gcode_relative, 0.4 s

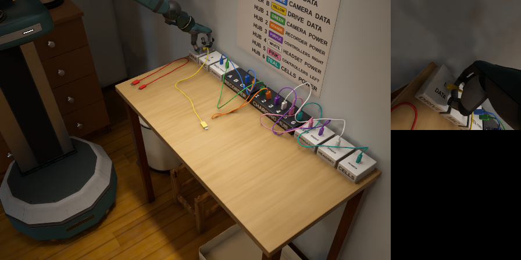R 318 718 44, 22 2 -98, 8 100 3, 2, tips 17 34 106, 19 58 108, 7 45 63. Base. Camera 1479 -55 897, -63 38 -68, 56 83 -5

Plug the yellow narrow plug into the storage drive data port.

G91 G1 X-4.0 Y0.5 Z2.8 A0.0 B0.0 C0.0 S0.5
